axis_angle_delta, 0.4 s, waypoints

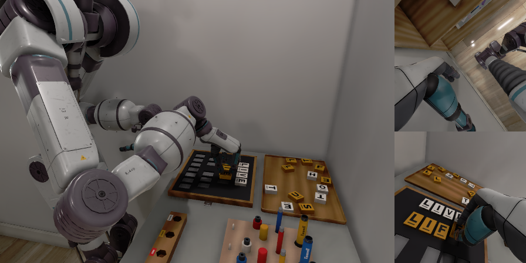R 514 38 890, 3 16 -99, 100 -6 2, 5, tips 21 40 153, 24 76 155, 9 55 79. L 61 233 768, -77 10 -63, -63 -2 78, 119, tips 21 14 152, 30 -130 154, 6 -130 154. Base. Camera 603 -848 1374, -20 91 -36, 98 22 1

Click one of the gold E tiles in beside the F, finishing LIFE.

right position: -0.8 -0.2 -1.1; rotation: -0.54 0.84 0.03 0.5; gripper: 0.0; thumb: 0.2 1.7 -0.5; index: 0.2 -1.7 -0.6; middle: 0.0 0.0 0.0
left position: 0.0 0.0 0.0; thumb: 0.0 0.0 0.0; middle: 0.0 0.0 0.0
base: 0.0 0.0 0.0
